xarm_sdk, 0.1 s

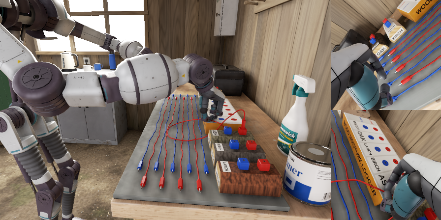R 854 -137 70, -1 0 -100, 76 65 -1, 0, tips 25 49 134, 28 66 136, 9 56 78. L 640 391 78, 9 25 -96, -100 0 -9, 3, tips 24 -41 133, 27 -76 136, 8 -54 93. Base. Camera 741 -882 377, -9 94 -33, 100 9 0
right.set_servo_cartesian([854.1, -137.2, 69.7, -179.6, -0.1, 130.7])
right.set_gripper_position(0)
right.move_thumb(24.5, 48.9, 134.1)
right.move_index(27.6, 65.9, 135.7)
right.move_middle(8.8, 56.0, 78.4)
left.set_servo_cartesian([640.4, 390.6, 78.0, -174.7, 14.5, -88.9])
left.set_gripper_position(24)
left.move_thumb(23.9, -41.3, 133.0)
left.move_index(26.8, -75.8, 135.6)
left.move_middle(8.5, -54.2, 93.0)
base.move(0.0, 0.0, 0.0)

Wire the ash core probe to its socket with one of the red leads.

right.set_servo_cartesian([854.0, -137.3, 70.7, -179.3, 0.0, 130.7])
right.move_thumb(25.0, 60.3, 127.6)
right.move_index(29.6, 55.0, 129.9)
right.move_middle(8.9, 56.0, 78.3)
left.set_servo_cartesian([640.8, 390.6, 77.9, -174.7, 14.5, -88.9])
left.set_gripper_position(23)
left.move_thumb(23.9, -41.5, 132.9)
left.move_index(26.9, -76.6, 135.6)
left.move_middle(8.5, -54.2, 93.2)
base.move(0.1, 0.0, 0.0)
